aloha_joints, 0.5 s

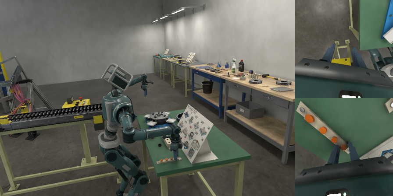R joints 107 103 -110 100 -94 87 -142, 304 -565 22, 1 0 -100, 64 77 0, 28. L joints 106 72 -84 94 -83 111 -6, 424 425 201, 0 0 -100, -49 -87 0, 50. Torso joints 350. Base. Camera -203 -1638 819, 28 91 -29, 94 -32 -8
[1.853, 1.254, -1.467, 1.636, -1.454, 1.937, -0.106, 0.46, 1.869, 1.794, -1.916, 1.751, -1.645, 1.524, -2.475, 0.26, 0.350, 0.000, 0.000, 0.000]

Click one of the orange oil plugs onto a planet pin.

[1.853, 1.254, -1.467, 1.636, -1.454, 1.937, -0.106, 0.46, 1.869, 1.794, -1.916, 1.751, -1.645, 1.524, -2.475, 0.00, 0.350, 0.000, 0.000, 0.000]
